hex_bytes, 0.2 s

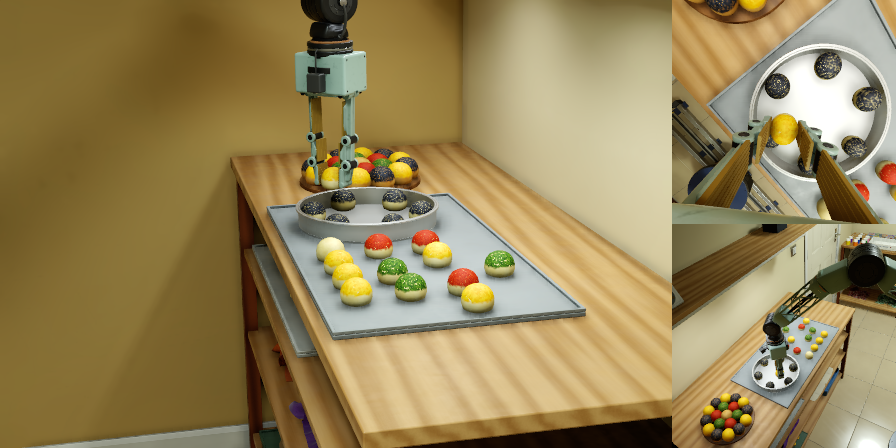R -19 523 2174, 0 100 -1, 83 0 -56, 44. Base. Camera 630, -1 28 96, 100 2 0

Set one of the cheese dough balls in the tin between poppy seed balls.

886766831800800800BFC800800800
